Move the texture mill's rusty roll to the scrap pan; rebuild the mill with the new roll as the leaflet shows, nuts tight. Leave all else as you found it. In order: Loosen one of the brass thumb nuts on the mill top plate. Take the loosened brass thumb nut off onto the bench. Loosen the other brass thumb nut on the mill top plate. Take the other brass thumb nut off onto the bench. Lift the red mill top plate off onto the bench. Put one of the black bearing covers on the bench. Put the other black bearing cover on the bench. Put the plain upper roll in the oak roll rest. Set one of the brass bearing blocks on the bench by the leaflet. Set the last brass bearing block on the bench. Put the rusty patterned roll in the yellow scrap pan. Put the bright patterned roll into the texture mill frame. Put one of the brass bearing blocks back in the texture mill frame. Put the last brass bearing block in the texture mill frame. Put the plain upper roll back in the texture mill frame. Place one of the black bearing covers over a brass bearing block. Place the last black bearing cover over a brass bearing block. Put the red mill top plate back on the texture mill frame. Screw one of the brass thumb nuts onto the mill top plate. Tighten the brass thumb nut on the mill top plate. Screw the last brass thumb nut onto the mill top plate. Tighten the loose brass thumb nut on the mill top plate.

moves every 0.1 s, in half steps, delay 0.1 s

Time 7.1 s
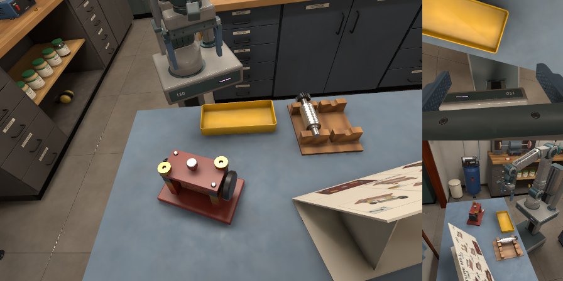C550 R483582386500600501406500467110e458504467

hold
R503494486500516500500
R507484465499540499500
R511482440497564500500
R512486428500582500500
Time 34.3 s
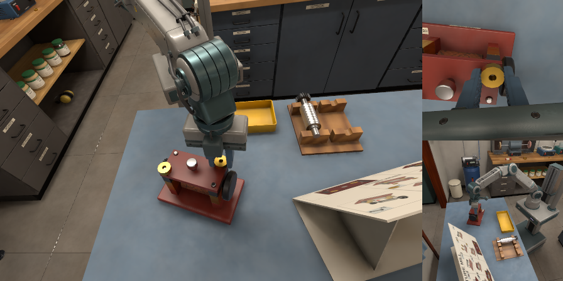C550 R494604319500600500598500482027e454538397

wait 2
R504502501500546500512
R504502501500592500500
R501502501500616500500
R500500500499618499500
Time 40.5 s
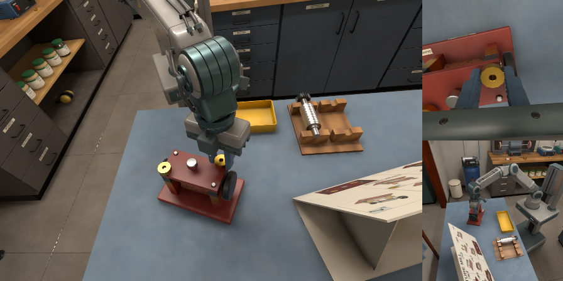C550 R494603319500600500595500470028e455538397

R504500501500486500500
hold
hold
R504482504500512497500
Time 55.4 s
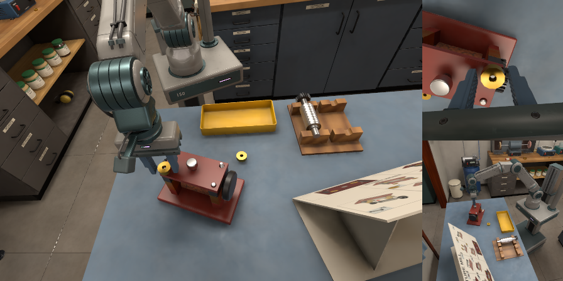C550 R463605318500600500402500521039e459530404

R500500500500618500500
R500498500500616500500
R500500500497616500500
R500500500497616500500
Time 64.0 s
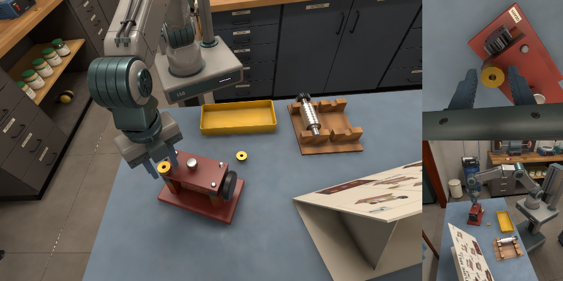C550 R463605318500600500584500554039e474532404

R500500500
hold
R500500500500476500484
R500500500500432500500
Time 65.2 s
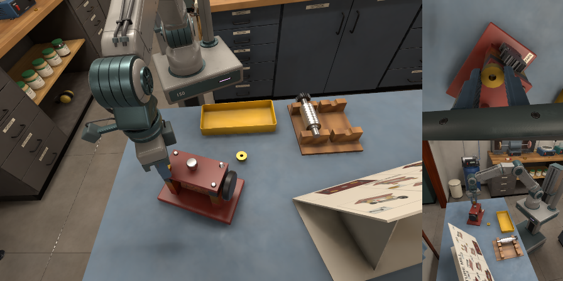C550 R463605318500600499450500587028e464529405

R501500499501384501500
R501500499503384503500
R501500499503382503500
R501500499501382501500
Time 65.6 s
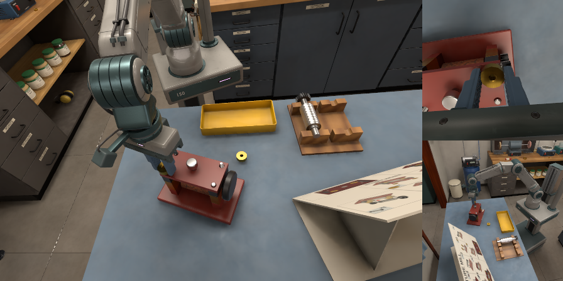C550 R463605318500600500403500523028e459530404

R501500499500384500500
R501500499501384501500
R501500499501382501500
R501502499501382501500
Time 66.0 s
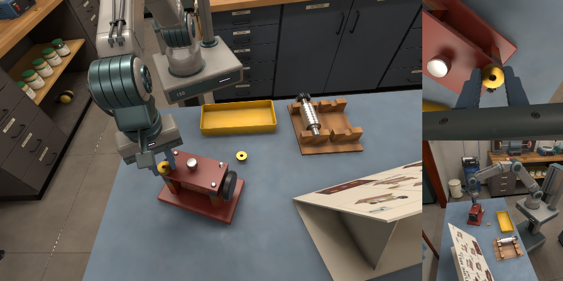C550 R463605318500600500417500445028e455530404

R501502499500382500500e469506498
R501502499500384500504
R501502499500384500500
R501502499501382501500
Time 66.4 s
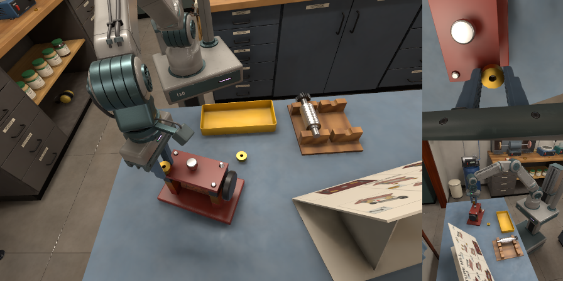C550 R463605318500600500484500401027e449531404

R503502500501382501500
R503502500501382501500
R504502499501384501500
R504502499501384501500
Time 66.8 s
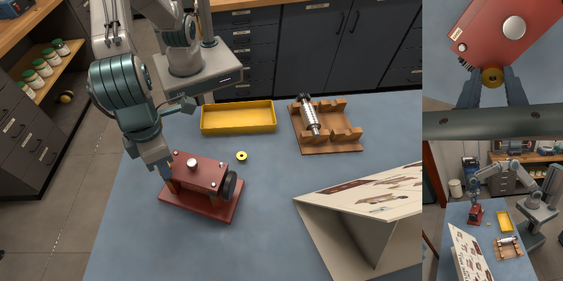C550 R463605318500600500561500421027e444532403

R504502499500408500500
R503502497500450500500
hold
hold
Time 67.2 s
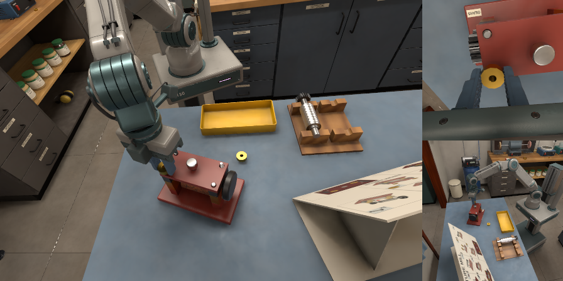C550 R463605318500600500593500462027e442534402

hold
R501500499500500500500
hold
hold
hold
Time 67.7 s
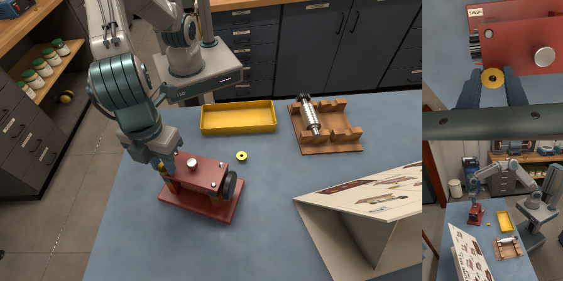C550 R463605318500600500593500463027e442534402

R500500500500500500500
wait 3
R503502500500548500512
R504502499499594499500
R504502499499616499500
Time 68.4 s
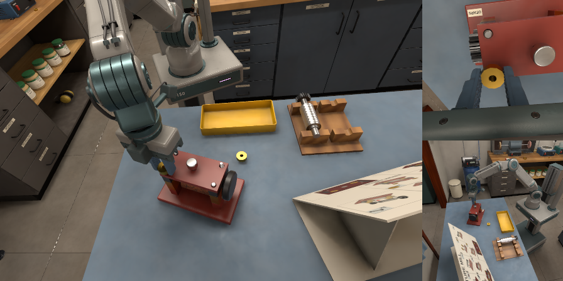C550 R463605318500600500584500445039e444533403

R500500500499616499500
R499500499500618500500
R499498499500618500500
R500498500499618499500
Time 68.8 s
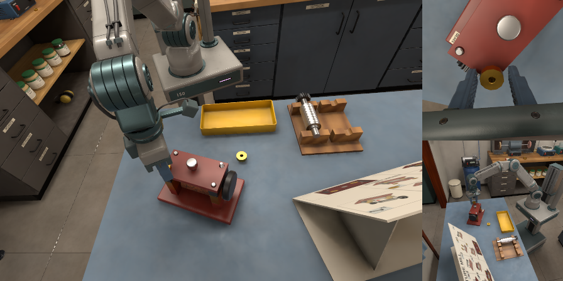C550 R463605318500600500517500401039e449531403

R499498501499616499500
R499500501499616499500
R500500500499616499500
R500500500499618499500
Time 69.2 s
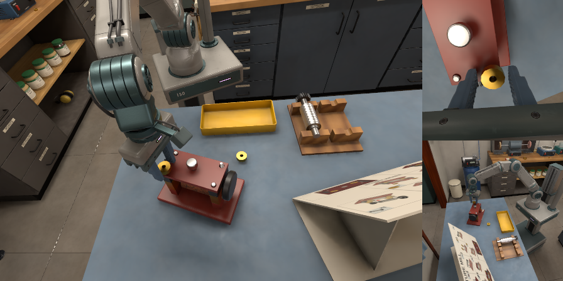C550 R463605318500600499440500420039e454530404

R500498500500618500500
R500500500500618500500
R500500500499616499500
R499498501499616499500
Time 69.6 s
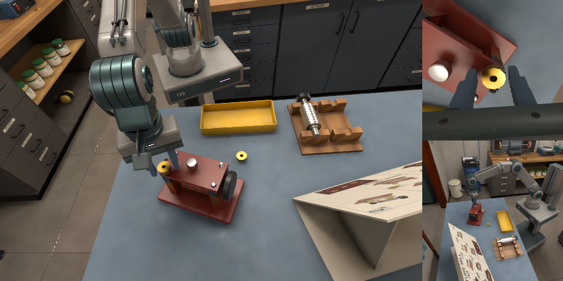C550 R463605318499600500400499490039e459530404

R500498500499616499500
R500500500499618499500
R500500500499618499500
R497500500499616499500
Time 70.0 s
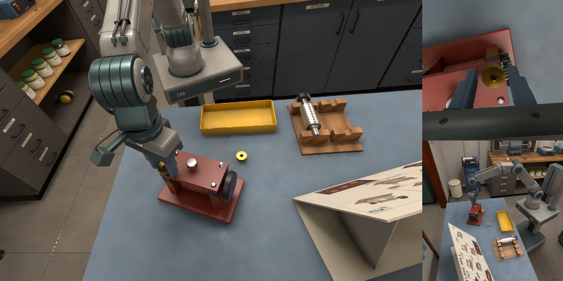C550 R463605318500600500425500566039e464530405

R500500500499616499500
R500500500499616499500e517502500
R500500500499618499500
R497500500499618499500
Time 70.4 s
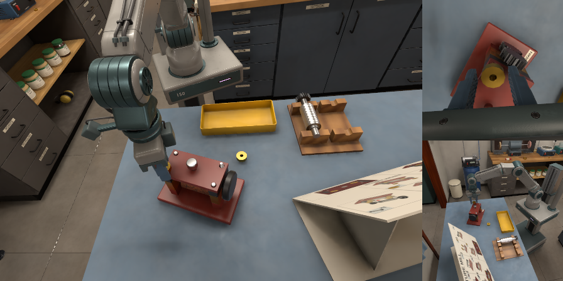C550 R463605318500600500497500600039e468530404

R500500500500616500500
R500498500500616500500
R500500500499610499500
R500500500499572499500
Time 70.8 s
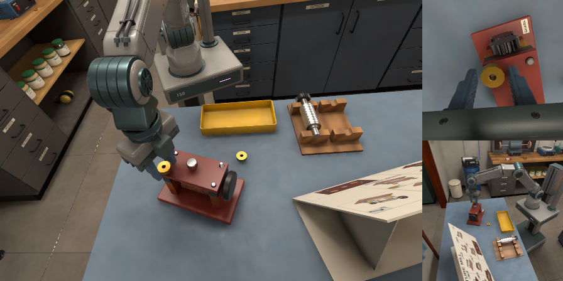C550 R463605318500600500571500571039e473532404

hold
R500498500500504500500
hold
hold
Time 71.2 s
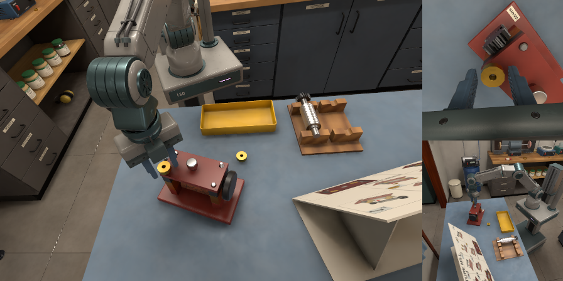C550 R463605318500600500585500553039e474532404

hold
R500502500500454500484
R500500500501408501500
R500500500501384501500
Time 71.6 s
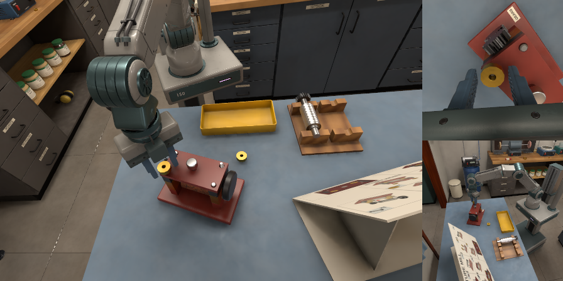C550 R463605318500600500572500569029e472531404

R500500500501384501500
R500500500501384501500
R500500500501382501490
R500500500501382501500
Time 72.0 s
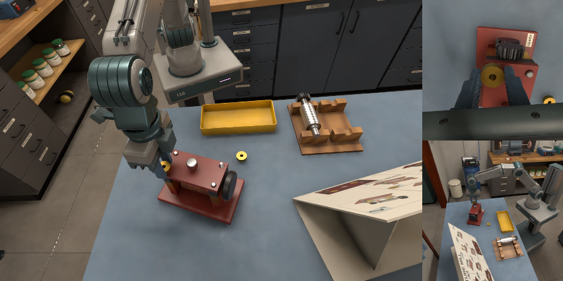C550 R463605318500600500499500600029e468530405

R499500499501384501500
R499500499501384501500
R500502497503382503500
R500502497503382503500
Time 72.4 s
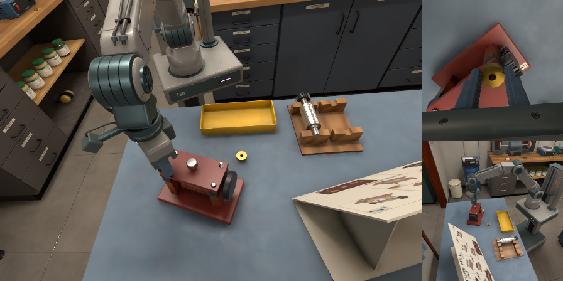C550 R463605318500600499427501568029e463529405

R500502497503382503500
R501502499501384501500
R501502499501384501500
R501502499501382501500
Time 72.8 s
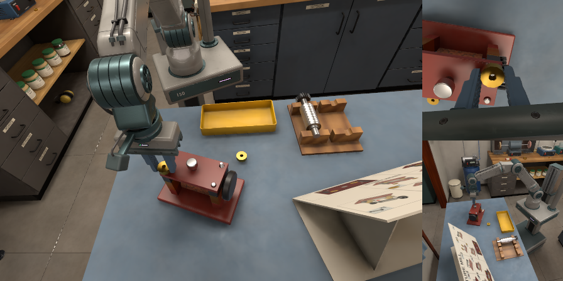C550 R463605318500600500400500493029e458530404

R503502497500382503500
R503502497500382503500
R503502497500382503500
R503502497501382501500
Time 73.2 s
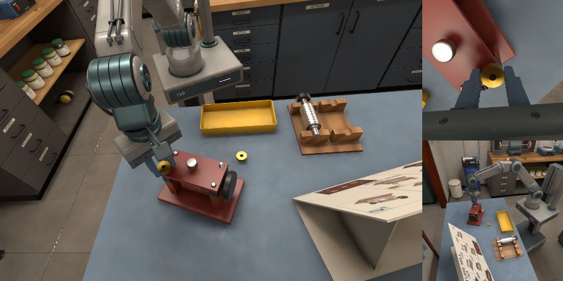C550 R463604318500600500438500422029e453530404

R503502497500384500500
R504502499500384500500e469506498
R504502499501382501500
R504502499501382501500
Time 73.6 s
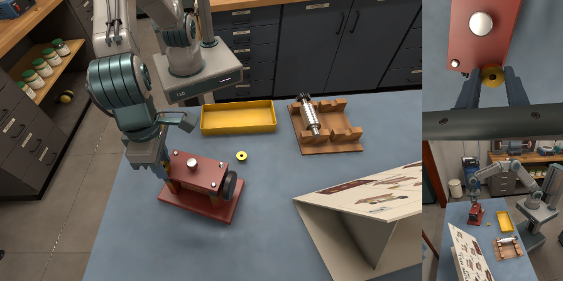C550 R463604318500600500514500401029e448531403

R504502499501382501500
R506502500503382500500
R506504500503390500500
R506502500503428500500
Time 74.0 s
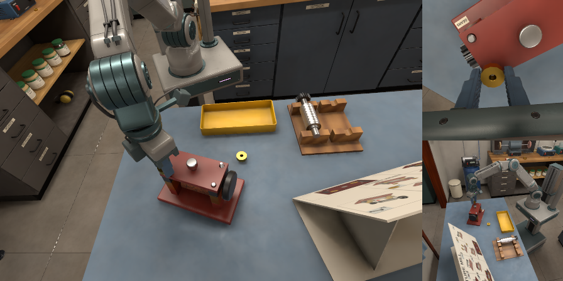C550 R462604318500600499582500443029e443533403

hold
hold
R506504500500500500500
hold
hold
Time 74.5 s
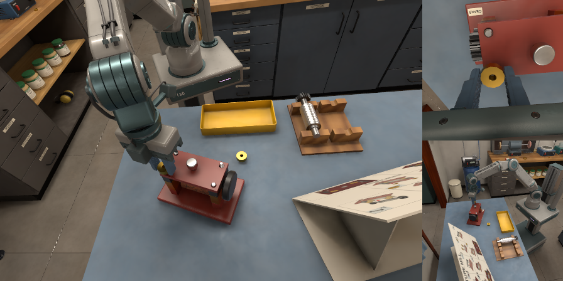C550 R462604318500600500593500463029e442533402

R501500499
hold
hold
hold
R500500500500500500500
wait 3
R503502500500548500510
R506502500499594499500
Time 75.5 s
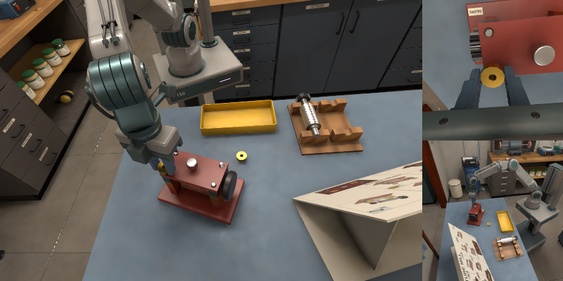C550 R462604318500600500592500462029e443533403

R506502500499616499500
R500500500499616499500
R497500500499618499500
R500500500500618500500
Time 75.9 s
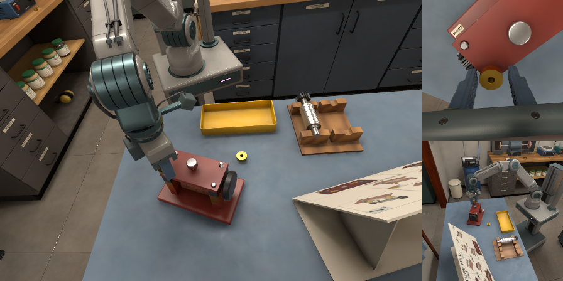C550 R463605318500600499537499407039e448531404

R500498500500618500500
R500500500499616499500
R499500501499616499500
R499500501499616499500
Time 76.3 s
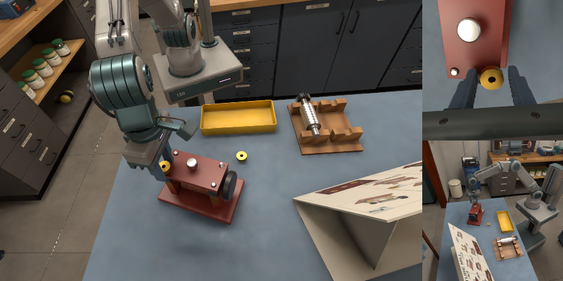C550 R463605318500600499457499410039e453530404

R500500500499618499500
R500498500499618499500
R500498500499616499500
R500500500499616499500
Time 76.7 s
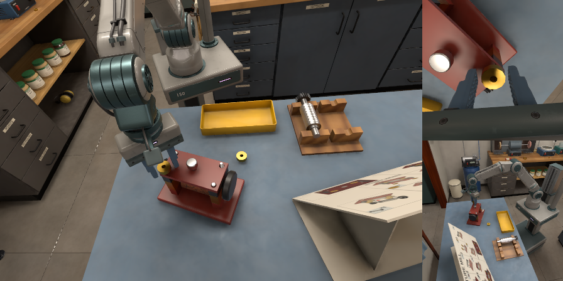C550 R463604318500600499405500470039e458530405

R500500500499618499500
R499500501499618499500
R500500500499616499500
R499500499499616499500
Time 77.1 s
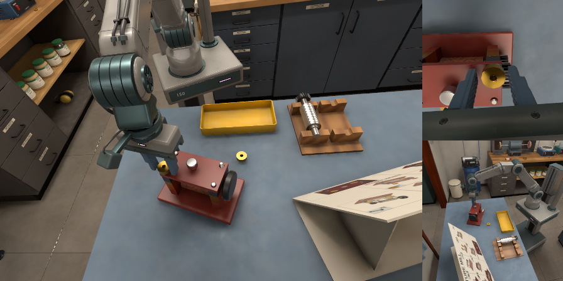C550 R463605318499600499413500550039e463530405

R500498500499616499500
R499498501499618499500
R500500500499618499500
R500500500499616499500e517504497
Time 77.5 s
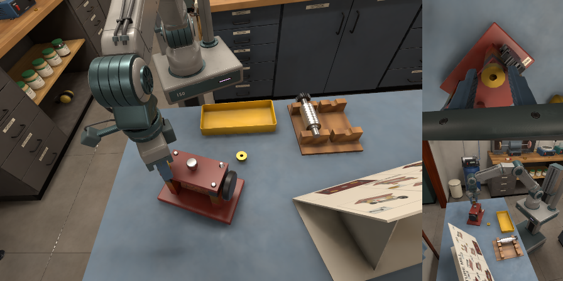C550 R463604318500600500477500597039e468530405

R500500500499616499500
R499500501499616499500
R500500500499618499500
R500500500499610499500
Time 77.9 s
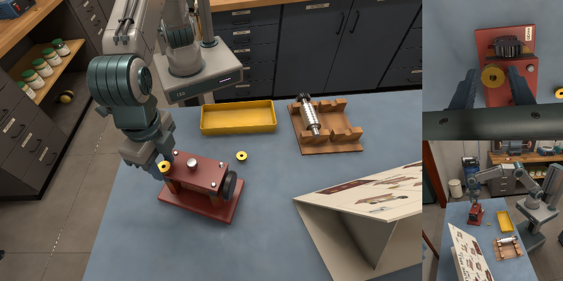C550 R463605318500600500555500583039e472531404

R500498500499572499500
hold
R500500500500504500500
hold
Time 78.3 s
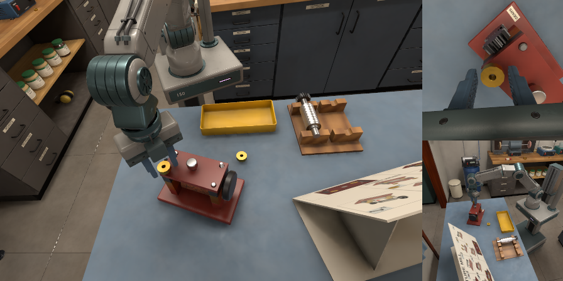C550 R463605318500600500585500553039e474532404

hold
R500500500501454501484
R500500500501408501500
R497498500501384501500
R500498500501384501500
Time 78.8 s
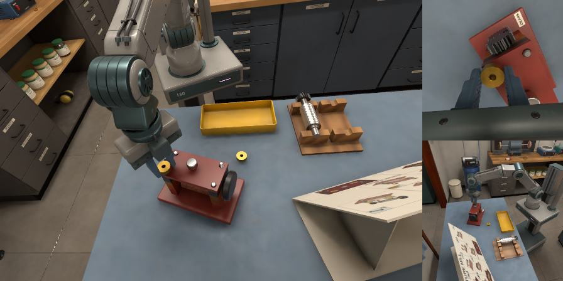C550 R463605318500600500557500582027e471531404

R500498500501384501500
R500498500501382501493
R499498499501382501504
R499498499501382501500
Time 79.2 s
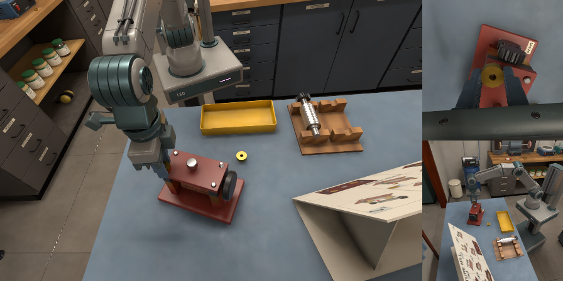C550 R463604318500600500479500598027e467530405

R499498499501384501500
R500498497501384501500
R500498497501384501500
R500498497503382503500
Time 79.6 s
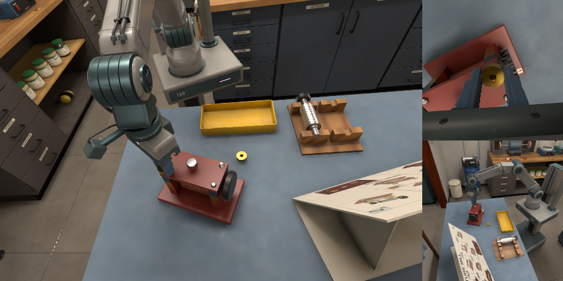C550 R463604318500600500414500552027e462529405

R500498497503382503500
R501498499501382501500
R501498499501382501500
R503498497501382501500
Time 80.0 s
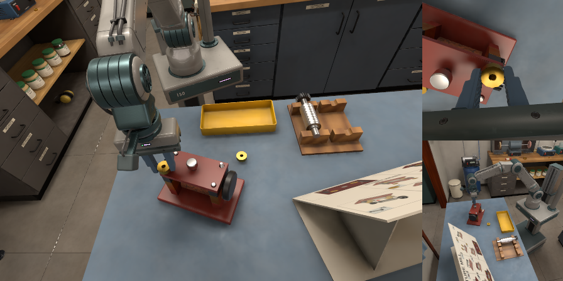C550 R463604318500600500404500472027e457530404

R503498497501384501500
R503498497500384500500
R503498497500382500500
R503498497500382500500
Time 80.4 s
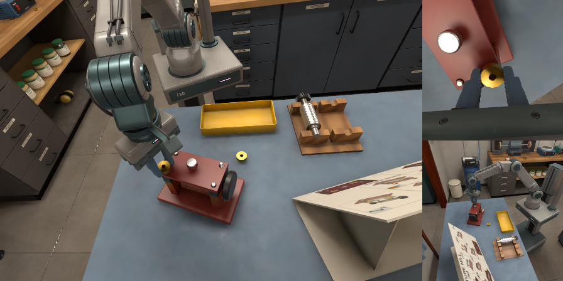C550 R463604318500600500454500411027e452530404

R504498499500382500500
R504498499500384500500
R504498499501384501500
R504496499501382501500e470510493
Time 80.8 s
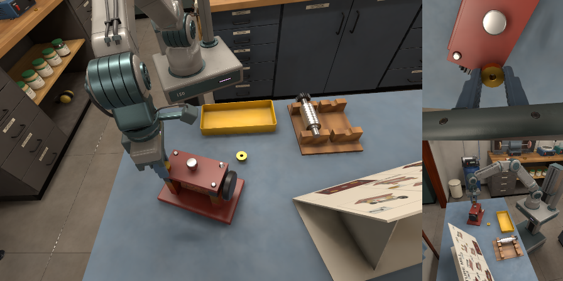C550 R463604318500600500534500406027e447531403

R504496499501382501500
R506496500501390499500
R504498501501428499500
R503500500500470500500
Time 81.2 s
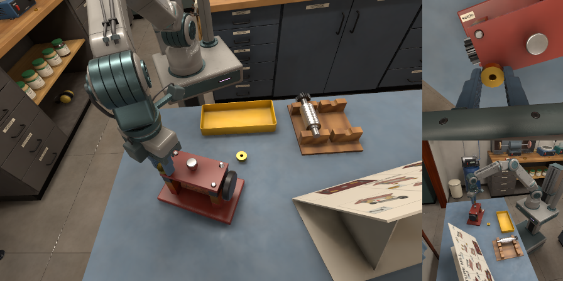C550 R463603318500600500590500457027e442533403

hold
hold
hold
R496482499501506499500
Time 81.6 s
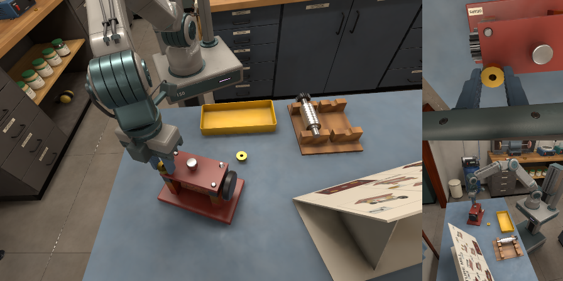C550 R463603318499600500593500463027e442533403

R484468496501514499500
R457488492500534500500
R431524488500552500500
R419552485500560500500
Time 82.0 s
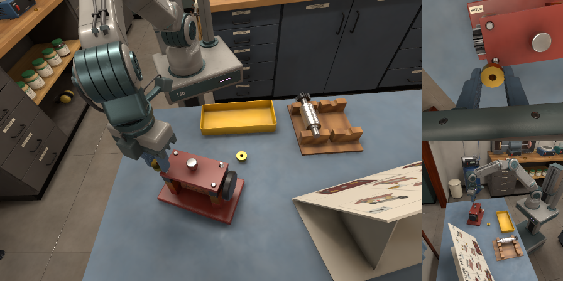C550 R458601317500600500586500449027e441534402

R421562484500558500500
R429566487500554500500
R433568488499548501500
R443570489499542501500
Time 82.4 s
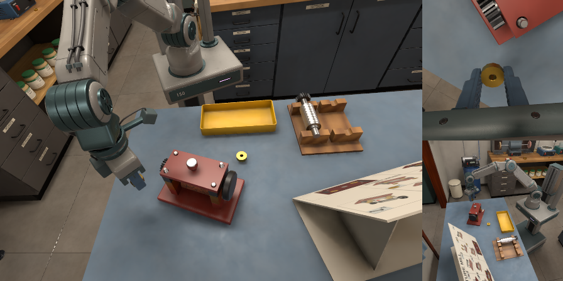C550 R442613313500600501559500419027e436539399

R455570492497534500500
R472564495499522499500
R483554497500512500500
R493530499
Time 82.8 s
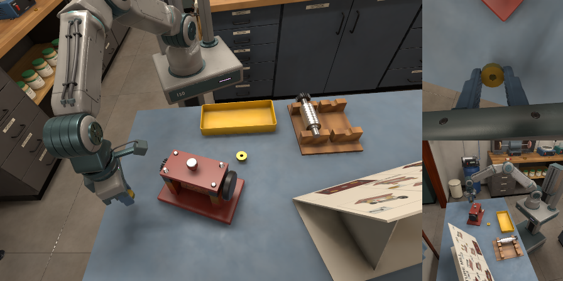C550 R434627312500600500541500409027e433544396

R500512500
hold
hold
R500498500
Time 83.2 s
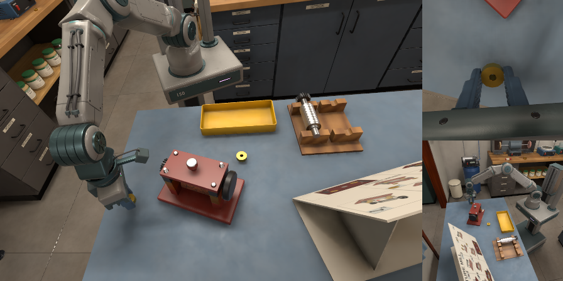C550 R433630312500600500540500408027e433544396

hold
hold
R500498500
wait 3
R500516500
R500530500
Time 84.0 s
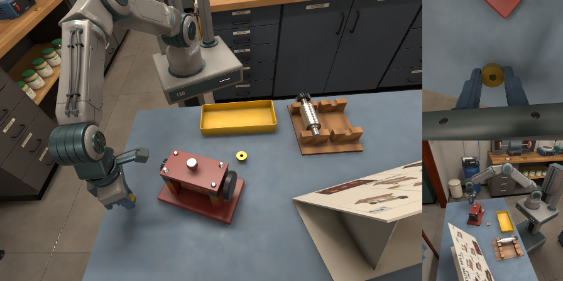C550 R433630312500600500540500408027e433544395

R500534500
R500522500
R501510501
R500508500
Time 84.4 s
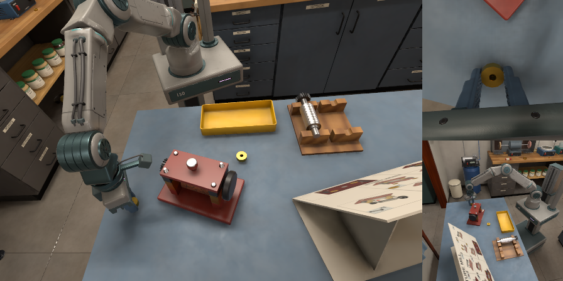C550 R433635312500600500540500408027e433546394

hold
hold
R500500500
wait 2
R500500500
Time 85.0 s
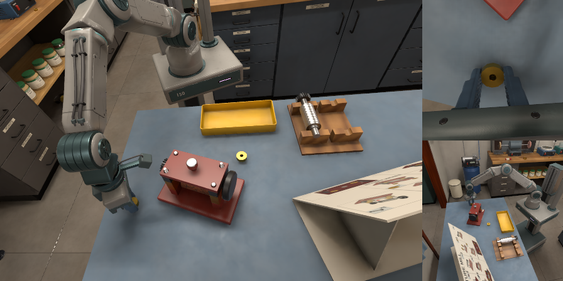C550 R433635312500600500540500408027e433546394

R500500500500500500523
hold
hold
hold
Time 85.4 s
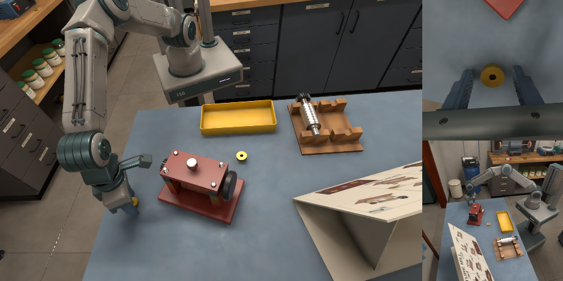C550 R433635312500600500540500408050e433546394

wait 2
R500478500
R501454501
R507426501500502500500
R514412503500508500500
R533406504500516500500
